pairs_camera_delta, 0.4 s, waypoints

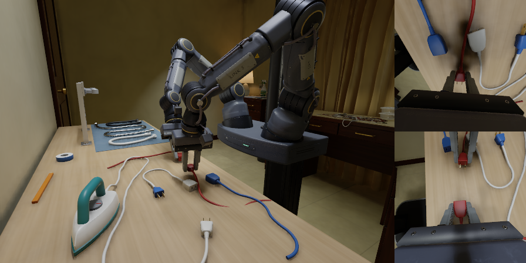R -61 87 756, 21 94 -28, -91 8 -42, 29. L -21 108 632, -8 88 46, -95 7 -30, 24. Camera 282, 0 -97 -23

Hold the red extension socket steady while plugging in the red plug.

R: position x=+0 y=+0 z=-1 rotation rx=-2.1 ry=+7.7 rz=+0.1 grip=-29 | L: position x=-1 y=+1 z=+1 grip=-23
